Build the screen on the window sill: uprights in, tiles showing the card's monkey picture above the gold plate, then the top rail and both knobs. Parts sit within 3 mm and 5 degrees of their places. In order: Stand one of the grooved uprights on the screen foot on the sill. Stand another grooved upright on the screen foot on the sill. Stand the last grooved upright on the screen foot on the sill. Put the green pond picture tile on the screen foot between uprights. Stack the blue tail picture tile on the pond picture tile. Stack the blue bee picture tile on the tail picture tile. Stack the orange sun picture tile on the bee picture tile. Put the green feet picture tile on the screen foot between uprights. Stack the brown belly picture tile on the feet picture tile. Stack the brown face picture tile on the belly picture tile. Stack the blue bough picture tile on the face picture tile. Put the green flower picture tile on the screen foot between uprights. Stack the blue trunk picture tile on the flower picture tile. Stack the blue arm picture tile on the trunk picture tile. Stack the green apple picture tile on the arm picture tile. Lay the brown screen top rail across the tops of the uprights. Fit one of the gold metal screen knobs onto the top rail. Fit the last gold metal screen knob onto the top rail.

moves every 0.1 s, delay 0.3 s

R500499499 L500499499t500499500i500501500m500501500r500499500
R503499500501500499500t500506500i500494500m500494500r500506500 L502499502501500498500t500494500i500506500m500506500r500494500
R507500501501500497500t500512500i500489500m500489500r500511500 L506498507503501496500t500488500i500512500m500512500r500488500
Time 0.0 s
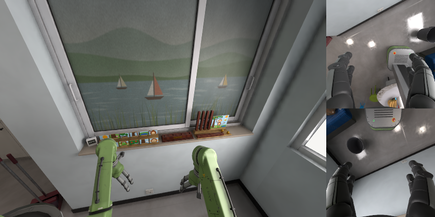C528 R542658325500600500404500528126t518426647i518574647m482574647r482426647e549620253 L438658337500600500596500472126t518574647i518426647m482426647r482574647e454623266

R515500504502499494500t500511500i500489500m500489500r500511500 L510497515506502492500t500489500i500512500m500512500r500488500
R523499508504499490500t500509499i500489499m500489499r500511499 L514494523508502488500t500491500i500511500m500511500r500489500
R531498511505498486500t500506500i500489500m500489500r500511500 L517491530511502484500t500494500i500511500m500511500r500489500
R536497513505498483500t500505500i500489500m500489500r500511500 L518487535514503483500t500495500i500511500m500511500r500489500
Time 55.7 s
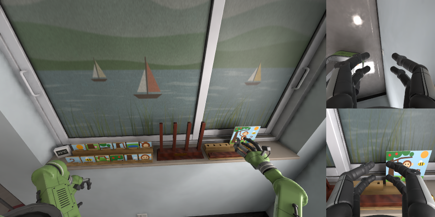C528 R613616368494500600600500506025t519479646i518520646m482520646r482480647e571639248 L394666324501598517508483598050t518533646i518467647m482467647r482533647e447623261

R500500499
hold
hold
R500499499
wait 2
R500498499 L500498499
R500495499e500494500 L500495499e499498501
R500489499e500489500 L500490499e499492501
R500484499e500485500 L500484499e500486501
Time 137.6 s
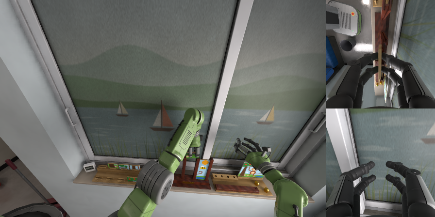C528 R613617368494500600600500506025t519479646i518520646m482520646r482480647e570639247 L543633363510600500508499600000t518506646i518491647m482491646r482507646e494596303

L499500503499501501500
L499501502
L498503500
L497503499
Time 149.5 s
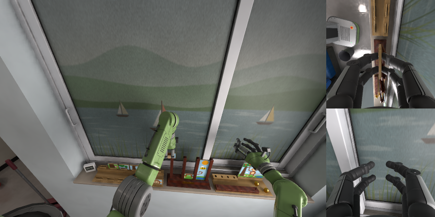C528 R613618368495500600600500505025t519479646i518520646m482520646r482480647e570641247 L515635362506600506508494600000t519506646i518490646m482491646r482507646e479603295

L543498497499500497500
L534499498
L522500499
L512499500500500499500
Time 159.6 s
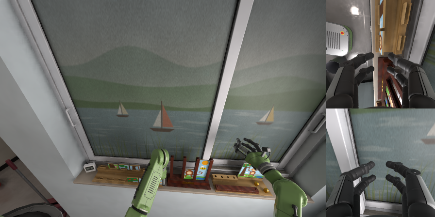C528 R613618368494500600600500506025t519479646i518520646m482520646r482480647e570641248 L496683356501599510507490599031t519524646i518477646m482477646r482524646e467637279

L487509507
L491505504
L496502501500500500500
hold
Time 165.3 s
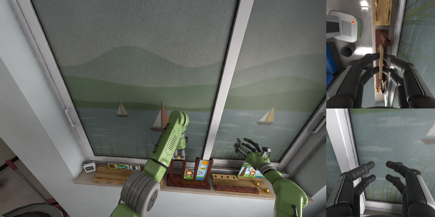C528 R613617368495500600600500505025t519479646i518520646m482520646r482480647e570641248 L528635361508600503508497600000t519509646i518493646m482493646r482508646e485600298

L519499500
L510499499
L503499499
hold
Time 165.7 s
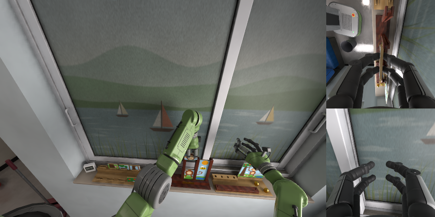C528 R613617368495500600600500505025t519479646i518520646m482520646r482480647e570641247 L542634361510599501508498600000t519509646i518493646m482493646r482508646e493598301

Lt500478487i500532480m500528483r500472483
hold
hold
L499500499
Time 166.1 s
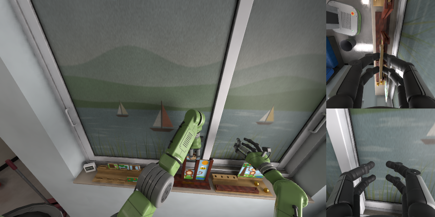C528 R613617368494500600600500506025t519479646i518520646m482520646r482480647e570641248 L544634361511599502507497600000t519509646i518493646m482493646r482508646e494598301

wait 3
L498499499
hold
L497499499
hold
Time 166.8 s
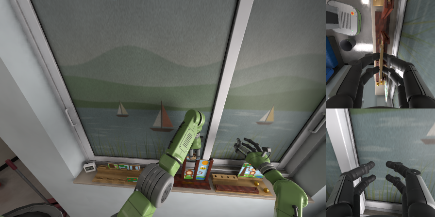C528 R613617368494500600600500506025t519479646i518520646m482520646r482480647e570641248 L544634361511599502507497600000t519509646i518493646m482493646r482508646e494599301

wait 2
L498499500
L498499502
L498499503500499500500
L499499504
L499499505500499501500
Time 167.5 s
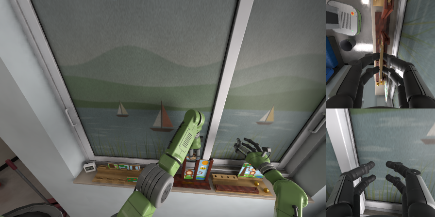C528 R613617368494500600600500506025t519479646i518520646m482520646r482480647e570641248 L543634361511599502507497600000t519509646i518493646m482493646r482508646e493598302

L499500505
L498500504500499500500
L498501503
L498502501
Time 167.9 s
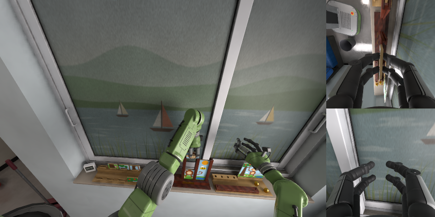C528 R613617368494500600600500506025t519479646i518520646m482520646r482480647e570641248 L543634363510600502506498600000t519509646i518493646m482493646r482508646e494597303

L498503500
L496503499i500532479m500527484r500472484
L494502499
L495502499500500501500
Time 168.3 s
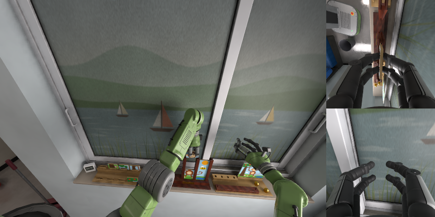C528 R613617368494500600600500506025t519479646i518520646m482520646r482480647e570641247 L543635365510600502506498600000t519509646i518493646m482493646r482508646e494598304

L497503499500500503500
L499503499500500504500
L501504498501500505500
L502504498501500505500
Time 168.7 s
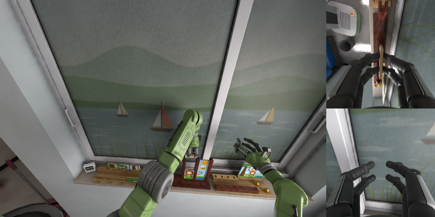C528 R613617368494500600600500506025t519479646i518520646m482520646r482480647e570641248 L542637365509600502505498600000t519509646i518493646m482492646r482508646e494598304

L501504499501500504500
L501504499500500503500
L500504499
L499502499500500501500
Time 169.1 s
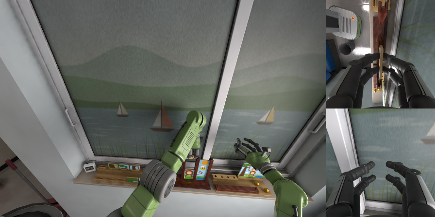C528 R613617368494500600600500506025t519479646i518520646m482520646r482480647e570641248 L543639365501600502506498600000t519509646i518493646m482492646r482508646e497597304

L499501499
hold
hold
hold
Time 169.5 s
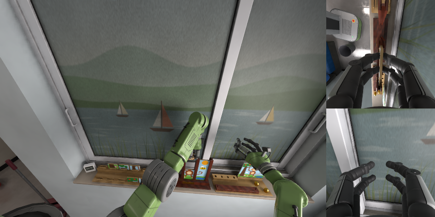C528 R613617368494500600600500506025t519479646i518520646m482520646r482480647e570641247 L543640365499600502506498600000t519509646i518493646m482492646r482508646e498597304

L498504498t500483491i500526485m500520490r500480490
L498511498t500486493i500522488m500515493r500485493
L498521499t500489495i500518491m500511496r500489496
L498529499501501499500t500490496i500515493m500508497r500492497
L499534499t500491496i500513494m500506498r500493497
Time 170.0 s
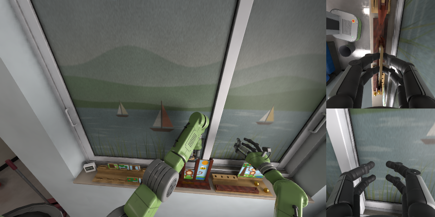C528 R613617368494500600600500506025t519479646i518520646m482520646r482480647e570641248 L544642365499600502506498600000t519509646i518493646m482492646r482508646e498599304

L499535499501501499500t500493497i500511495m500505498r500494498
L499531499i500510495r500495498
L498525499t500494497i500509496m500504498
L498516499r500496498
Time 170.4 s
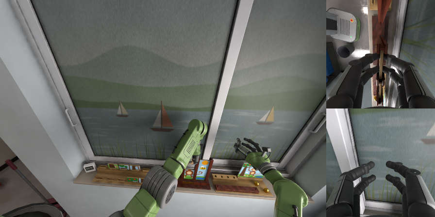C528 R613617368494500600600500506025t519479646i518520646m482520646r482480647e570641248 L544654365500600503507497600001t519510646i518493647m482492646r482509647e497608303

L498508498t500495498i500509496
L498502499i500508496
L499500499t500495498i500508497m500504499
Li500507497m500503499
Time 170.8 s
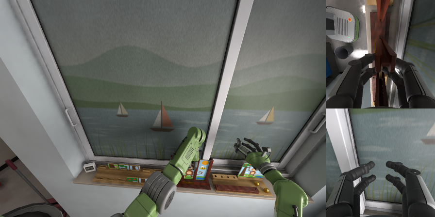C528 R613617368494500600600500506025t519479646i518520646m482520646r482480647e570641247 L544664365500600503507497600002t519510646i518492647m482491646r482510647e496613302

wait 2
L498499499t500497499i500505498m500502499r500498499
L498497499t500499500i500501500m500501500r500499500
L498490499t500501500i500499500m500499500r500501500
L498482499t500501500i500499500m500498500r500501500
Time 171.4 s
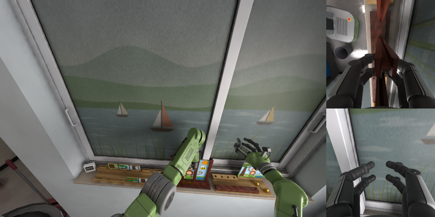C528 R613617368494500600600500506025t519479646i518520646m482520646r482480647e570641248 L544664365500600503507497600003t519510647i518492647m482491647r482510647e496613302

L498470499t500502500i500498500m500498500r500502500
L498461499t500503500i500497500m500497500r500503500
L494455499t500507500i500492500m500493500r500507500
L487458499500500500500t500511500i500487500m500488500r500511500
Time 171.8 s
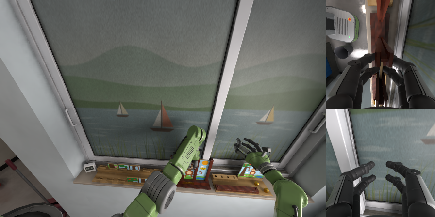C528 R613617368494500600600500506025t519479646i518520646m482520646r482480647e570641247 L544655365500600504507496600007t519512647i518490647m482489647r482512647e496610303

L476467500501500500500
L465479501
L455490502501500500500
L448497503
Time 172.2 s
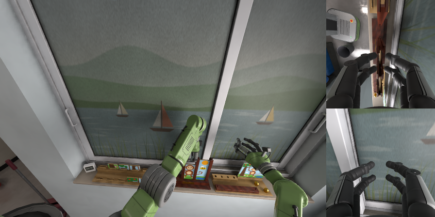C528 R613617368494500600600500506025t519479646i518520646m482520646r482480647e570641248 L537640365501600505507495600029t519523647i518478647m482478647r482522647e494601303

L444501503501500500500
L444502502
L444503502501501501500e472503490
L445505503501500501500e474503491
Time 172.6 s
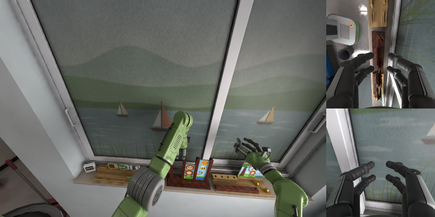C528 R613617368494500600600500506025t519479646i518520646m482520646r482480647e570641248 L519638367501600507507493600031t519524647i518477647m482477647r482523647e483602299

L447509505501500501500
L449514506
L450521507
L452525508499500501500
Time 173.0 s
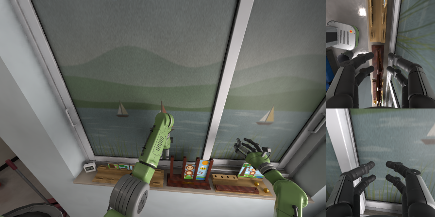C528 R613617368494500600600500506025t519479646i518520646m482520646r482480647e570641248 L497640368501600508507492599031t519524647i518477647m482477647r482523647e472605295

L454527508
L454527508499500500500
L454528508499499500500
L453527508
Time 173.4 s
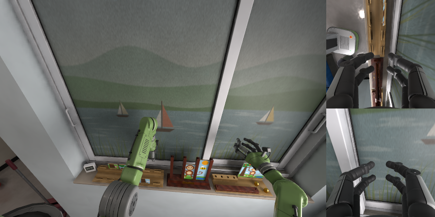C528 R613617368494500600600500506025t519479646i518520646m482520646r482480647e570641248 L477650372501600507508493599031t519524647i518477647m482477647r482523647e464611294

L454527508499500501500
L454527508
L455527509
L456526508500500500500
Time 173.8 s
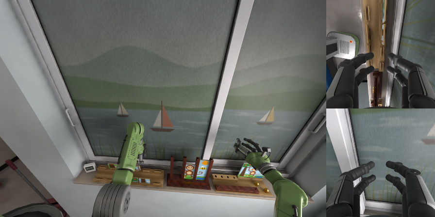C528 R613617368494500600600500506025t519479646i518520646m482520646r482480647e570641248 L457662375501600505507495600031t519524647i518477647m482477647r482523647e457616296

L458524507
L461523507500500501500
L469519505
L476514504
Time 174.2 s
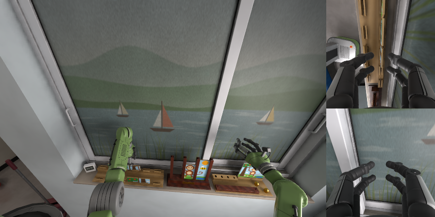C528 R613617368494500600600500506025t519479646i518520646m482520646r482480647e571641248 L439674379501600504507496600031t519524647i518477647m482477647r482523647e449619300

L485508502
L491504500500499500500
L496502499
hold
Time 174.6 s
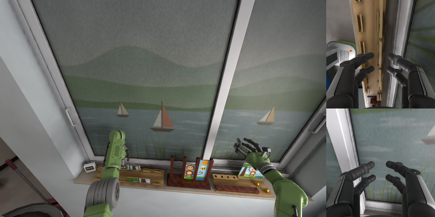C528 R613617368494500600600500506025t519479646i518520646m482520646r482480647e571641247 L428680381501600504508496600031t519524647i518477647m482477647r482523647e445620303

hold
hold
hold
hold
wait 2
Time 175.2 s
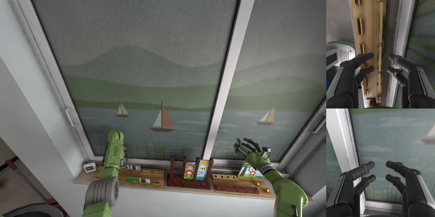C528 R613617368494500600600500506025t519479646i518520646m482520646r482480647e571641248 L427681381501600503507497600031t519524647i518477647m482477647r482523647e444620304

hold
hold
hold
L502499499
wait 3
L501503498t500494500i500506500m500505500r500494500
L501507498
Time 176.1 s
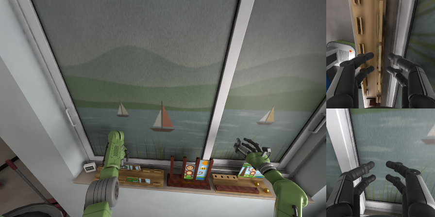C528 R613617368494500600600500506025t519479646i518520646m482520646r482480647e571641247 L428681382501600503507497600031t519524647i518477647m482477647r482523647e444620304

L501512498t500494500i500506500m500505500r500494500
L501514499t500494500i500506500m500506500r500494500
L501513499t500494500i500506500m500505500r500494500
L500509499t500494500i500506500m500506500r500494500
L500504498t500494500i500507500m500506500r500494500
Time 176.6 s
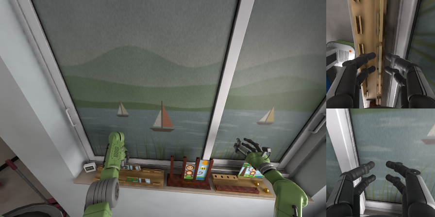C528 R613617368494500600600500506025t519479646i518520646m482520646r482480647e571641248 L428685381501600503507497600019t519517647i518482647m482481647r482517647e445622304

Lt500494500i500507500m500506500r500494500
Lt500494500i500507500m500506500r500494500
Lt500500499i500502499m500506500r500494500
Lt500494497i500510495m500508496r500492496
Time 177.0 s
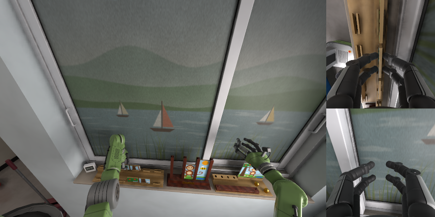C528 R613617368494500600600500506025t519479646i518520646m482520646r482480647e571641247 L428688381501600503507497600005t519510647i518489647m482488647r482511647e445623303

Lt500485492i500522488m500520489r500480489
Lt500477488i500532481m500529482r500470481
L500498499t500477487i500533480m500531481r500468480
L500494499r500469480
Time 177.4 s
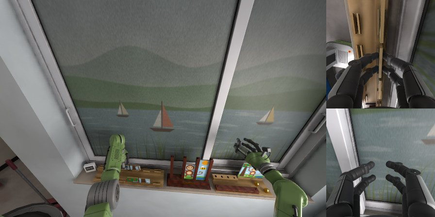C528 R613617368494500600600500506025t519479646i518520646m482520646r482480647e571641248 L428688381501600503507497600001t519508647i518491647m482491647r482508647e445623304

L500488499e501492501
L500478499
L501469498
L505462497501501500500
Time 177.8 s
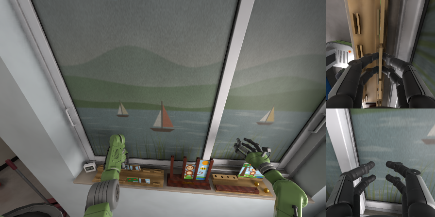C528 R613617368494500600600500506025t519479646i518520646m482520646r482480647e571641247 L428687381501600503507497600000t519507646i518492647m482491646r482507646e445622303

L511460495
L521461492
L531465489500500500500
L540470487501500500500
